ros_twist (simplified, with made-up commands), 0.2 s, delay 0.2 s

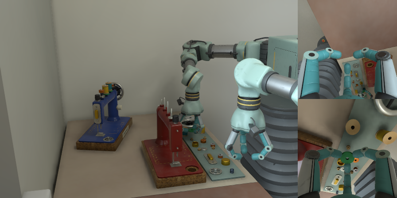R 396 -187 50, 0 0 -100, -100 8 0, 30, tips 0 -23 132, 20 11 132, -19 11 132. L 359 301 168, 0 0 -100, 95 30 0, 33, tips 0 24 133, 21 -12 132, -21 -12 132. Base. Camera 711 1112 600, -10 -95 -29, -99 11 -3

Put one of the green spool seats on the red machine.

right_twist: {linear: {x: 0.032, y: 0.112, z: 0.246}, angular: {x: 0.00, y: -0.01, z: 0.09}}
right_gripper: {position: 0.015}
right_thumb: {thumb_x: 0.000, thumb_y: 0.000, thumb_z: 0.000}
right_index: {index_x: 0.000, index_y: 0.000, index_z: 0.000}
right_middle: {middle_x: 0.000, middle_y: 0.000, middle_z: 0.000}
left_twist: {linear: {x: 0.000, y: 0.000, z: 0.000}, angular: {x: 0.00, y: 0.00, z: 0.00}}
left_gripper: {position: 0.033}
left_thumb: {thumb_x: 0.000, thumb_y: 0.000, thumb_z: 0.000}
left_index: {index_x: 0.000, index_y: 0.000, index_z: 0.000}
left_middle: {middle_x: 0.000, middle_y: 0.000, middle_z: 0.000}
cmd_vel: {linear: {x: 0.000, y: 0.000}, angular: {z: 0.00}}
